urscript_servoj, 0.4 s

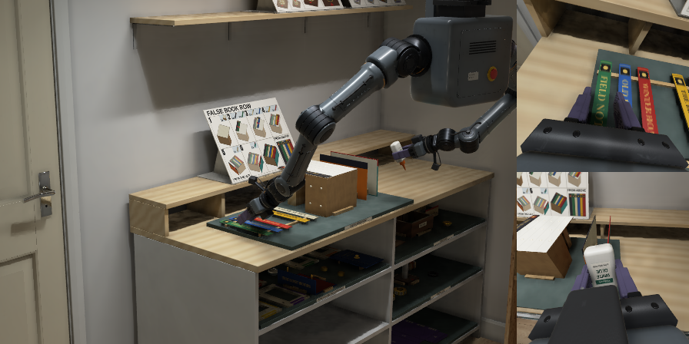R joints 22 60 -92 117 52 -25 32, 422 -209 208, 89 26 -37, 33 -93 16, 43. L joints 14 60 -65 79 16 -21 -101, 497 481 60, 76 13 -64, 17 -99 0, 42. Torso joints 699. Base. Camera -1673 2153 911, 76 -60 -24, -62 -78 0
servoj([0.3760, 1.0528, -1.5986, 2.0488, 0.9005, -0.4304, 0.5523]) # right
rq_move(137) # right
servoj([0.2497, 1.0385, -1.1348, 1.3811, 0.2819, -0.3664, -1.7569]) # left
rq_move(142) # left
set_torso([0.699])
set_base([0.000, 0.000, 0.0000])

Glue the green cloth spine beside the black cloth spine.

servoj([0.3761, 1.0533, -1.5985, 2.0490, 0.9004, -0.4296, 0.5526]) # right
rq_move(147) # right
servoj([0.2518, 0.9933, -1.1427, 1.3149, 0.2962, -0.3390, -1.7663]) # left
set_base([0.000, 0.000, -0.0001])
